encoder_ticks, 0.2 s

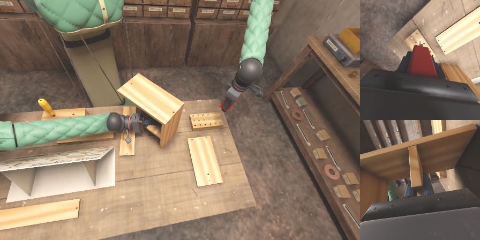R joints 53 39 -107 109 -80 -39 43, 613 54 125, 59 81 0, -1 1 -100, 16. L joints 89 58 -110 105 84 -70 -117, 734 362 230, -2 0 -100, 26 -97 0, 42. Torso joints 890. Base. Camera 950 -182 868, -35 39 -85, 58 80 13
2646,2491,829,3284,1133,1608,2537,16,3063,2709,792,3241,3007,1252,713,42,890,0,0,2048

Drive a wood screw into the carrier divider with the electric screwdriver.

2638,2488,830,3272,1119,1604,2550,0,3064,2709,792,3241,3007,1252,713,32,891,0,0,2048
